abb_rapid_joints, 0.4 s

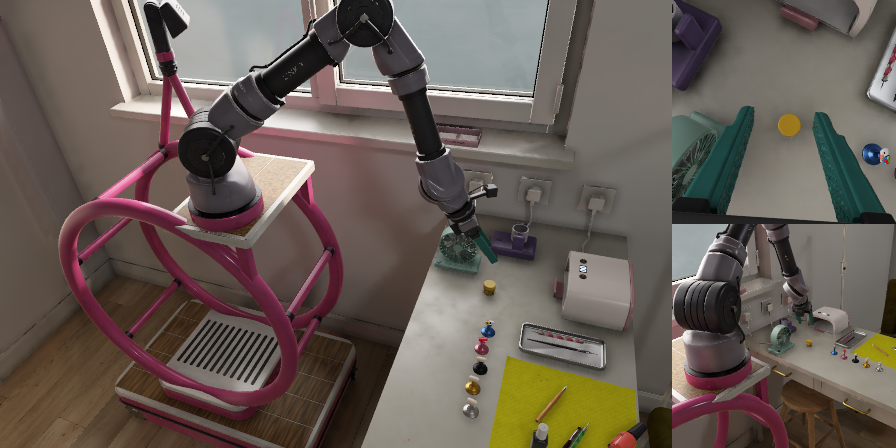R joints -24 50 -11 113 -28 -20 -143, 837 85 876, 49 19 -85, 37 -93 1, 50. Camera 909 -921 1694, -35 73 -59, 92 38 -8
MoveAbsJ [-23.8,50.5,-10.9,112.6,-27.5,-20.2,-143.2], vmax, fine, tool0;
g_MoveTo 49.9;

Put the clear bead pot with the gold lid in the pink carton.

MoveAbsJ [-19.2,55.9,-8.7,109.0,-33.6,-24.3,-144.0], vmax, fine, tool0;
g_MoveTo 50.0;
